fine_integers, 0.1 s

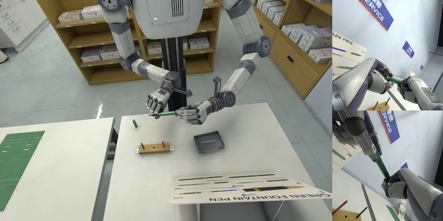R 427 -110 193, 63 -52 -58, 61 -14 78, 0, tips 35 65 104, 21 42 64, 6 40 64, -10 38 59, -22 37 55. L 438 5 228, -6 -99 -14, -90 11 -43, 7, tips 15 -33 125, 24 -57 126, 6 -55 125, -10 -41 65, -21 -39 59. Base. Camera 863 4 755, -64 -7 -76, 2 99 -11
42747,-11037,19287,18427,12154,3369,0,3478,6469,10383,2066,4200,6362,561,3978,6380,-1014,3783,5864,-2204,3724,5466,43843,514,22810,9895,-16699,14008,739,1529,-3344,12453,2422,-5695,12584,638,-5470,12534,-1017,-4052,6492,-2134,-3883,5895,0,0,0

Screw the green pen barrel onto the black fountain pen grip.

42762,-11077,19286,18438,12149,3368,0,3039,8054,8193,1941,4238,6356,561,3981,6372,-1021,3791,5857,-2154,3719,5476,43857,413,22728,6082,-19957,17358,0,1629,-4744,12053,2222,-4795,12284,539,-4970,12234,-1017,-4053,6256,-2048,-3883,5655,-2,-1,1
